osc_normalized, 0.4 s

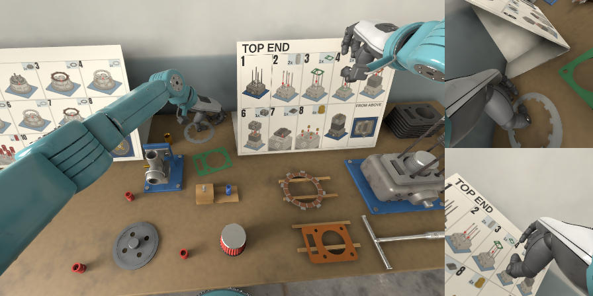R 576 -305 1052, 45 -5 -89, 89 -6 46, 18, tips 17 23 106, 17 70 108, 6 43 74. L 644 2 796, 0 0 -100, -44 90 0, 15, tips 17 -25 106, 17 -68 107, 6 -43 75. Base. Camera 164 -5 1302, 61 -4 -79, -7 -100 0

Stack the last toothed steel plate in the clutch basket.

[0.000, 0.000, 0.000, 0.000, 0.000, 0.000, 0.62, 0.000, 0.000, 0.000, 0.000, 0.000, 0.000, 0.000, 0.000, 0.000, -0.005, -0.001, -0.004, 0.000, 0.000, 0.000, 0.77, -0.002, -0.030, -0.001, 0.001, 0.023, 0.002, 0.000, 0.000, 0.000, 0.000, 0.000, 0.000]
